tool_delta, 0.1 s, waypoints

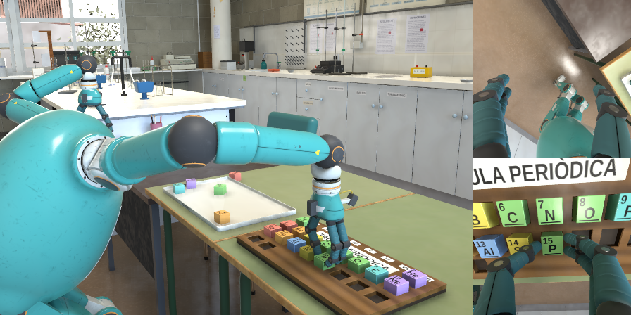R 185 445 933, 0 100 1, 48 0 -88, 34, tips 0 -25 145, 12 26 147, -12 26 147. L -549 273 1696, -1 100 0, 97 1 -25, 126, tips 0 75 145, 12 -74 147, -12 -74 147. Base. Camera 1251, -1 23 97, 100 2 0

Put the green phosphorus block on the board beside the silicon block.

R500498482500500500503t500497500i500502500m500502500 L500500500500500500500 B500500500
